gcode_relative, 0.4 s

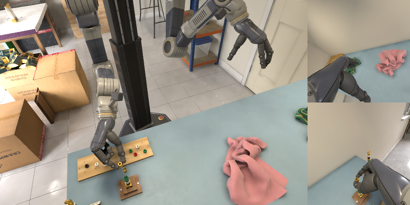R 558 -344 985, 65 18 -73, 26 -96 0, 3, tips 15 34 124, 16 59 126, 7 44 68, -10 41 61, -21 40 55. L 536 200 1121, 8 -4 -100, -94 -34 -6, 96, tips 15 12 123, 21 -106 124, 4 -106 125, -13 -107 122, -28 -104 102. Base. Camera 863 -360 1485, -64 33 -69, 52 85 -8

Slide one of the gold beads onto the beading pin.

T1 G91 G1 X0.3 Y0.0 Z-27.5 A0.0 B0.0 C0.0 S0.0
